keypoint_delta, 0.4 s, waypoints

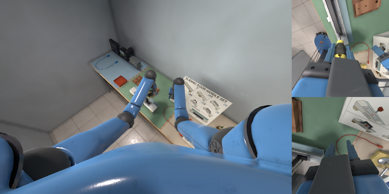R 248 791 470, 0 100 0, 97 0 -23, 40. L 30 688 443, 0 100 0, 96 0 28, 33. Base. Camera 1684, 0 86 52, 100 0 0

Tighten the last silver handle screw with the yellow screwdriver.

R500501501500499500500499500 L497504501482501458517501542 B500500500
